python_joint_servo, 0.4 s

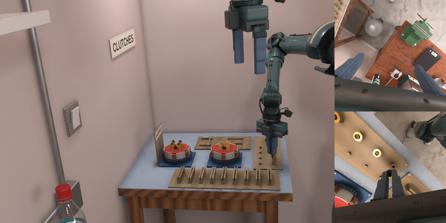R joints 71 83 -117 135 52 -62 30, 234 -316 60, 0 -1 -100, -54 84 -1, 9. L joints 139 22 -127 58 -45 103 -154, 516 213 537, 0 0 -100, 0 100 0, 110. Torso joints 500. Base. Camera 823 1022 724, -14 -94 -31, -98 18 -9
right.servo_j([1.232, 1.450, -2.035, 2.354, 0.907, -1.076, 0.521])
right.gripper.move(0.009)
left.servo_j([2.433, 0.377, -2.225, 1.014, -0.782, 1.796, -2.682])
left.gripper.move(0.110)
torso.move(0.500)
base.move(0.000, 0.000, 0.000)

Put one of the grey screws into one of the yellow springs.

right.servo_j([1.340, 1.537, -1.913, 2.294, 1.150, -1.161, -0.494])
right.gripper.move(0.000)
